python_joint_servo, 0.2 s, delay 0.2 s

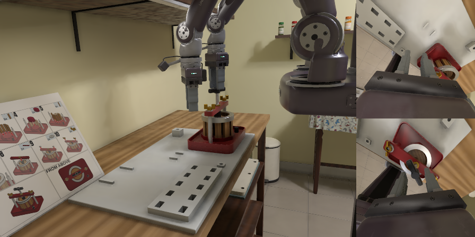R joints -19 9 29 103 0 40 154, 390 -74 1088, -1 0 -100, 71 -70 0, 46. L joints -7 12 33 103 0 32 -141, 405 144 1050, 0 0 -100, 53 -85 1, 30. Torso joints 815. Base. Camera 80 936 1222, 42 -88 -24, -91 -42 -5
right.servo_j([-0.335, 0.159, 0.503, 1.792, 0.001, 0.693, 2.680])
right.gripper.move(0.046)
left.servo_j([-0.127, 0.206, 0.568, 1.794, 0.006, 0.567, -2.456])
left.gripper.move(0.030)
torso.move(0.815)
base.move(0.000, 0.000, 0.000)

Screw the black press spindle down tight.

right.servo_j([-0.298, 0.081, 0.459, 1.820, 0.001, 0.786, 2.644])
left.servo_j([-0.128, 0.207, 0.567, 1.793, 0.006, 0.568, -2.455])
base.move(0.000, 0.000, -0.001)
